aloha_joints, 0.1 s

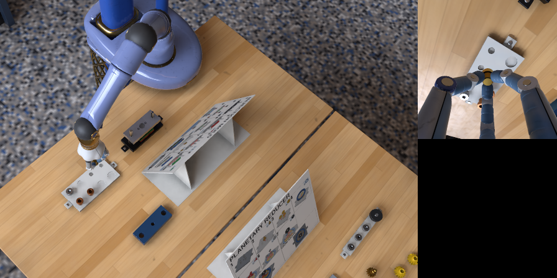R joints 52 41 -25 89 20 54 -84, 246 -486 101, 1 -1 -100, 100 1 1, 11, tips 0 -13 146, 13 7 146, -11 6 146. Torso joints 578. Base. Camera 881 -821 1734, -22 38 -90, 73 68 11
[0.908, 0.715, -0.440, 1.548, 0.354, 0.949, -1.469, 0.08, 0.000, -0.013, 0.146, 0.013, 0.007, 0.146, -0.011, 0.006, 0.146, 0.578, 0.000, 0.000, 0.000]

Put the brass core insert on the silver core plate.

[0.799, 0.543, -0.465, 1.781, 0.304, 0.891, -1.412, 0.00, 0.000, -0.004, 0.142, 0.000, -0.001, 0.139, 0.003, -0.001, 0.139, 0.578, 0.000, 0.000, 0.000]
